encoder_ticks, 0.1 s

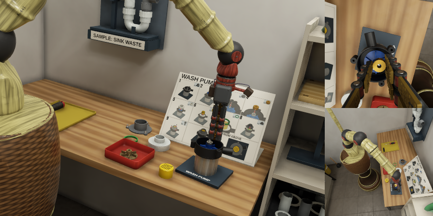R joints 50 38 27 67 0 49 -146, 480 -535 173, 0 1 -100, -99 -11 0, 26. Torso joints 309. Base. Camera -635 -738 666, 88 32 -36, 38 -92 11
2618,2477,2354,2806,2051,2603,382,26,309,0,0,2048

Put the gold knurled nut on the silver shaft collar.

2603,2464,2360,2821,2049,2596,238,22,309,0,0,2048
